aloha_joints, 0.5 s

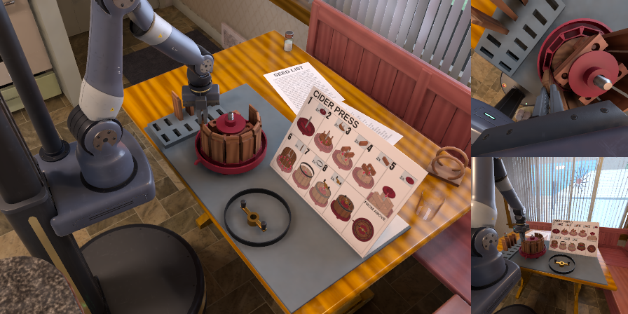R joints -9 26 113 0 42 -56, 386 53 913, 0 0 -100, 91 -42 0, 7. Torso joints 513. Base. Camera -15 -916 1862, 32 60 -73, 88 -48 0
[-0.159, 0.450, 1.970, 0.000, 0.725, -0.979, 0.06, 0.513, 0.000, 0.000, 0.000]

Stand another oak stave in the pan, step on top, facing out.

[-0.161, 0.460, 1.969, -0.002, 0.717, -0.976, 0.20, 0.513, 0.000, 0.000, 0.000]
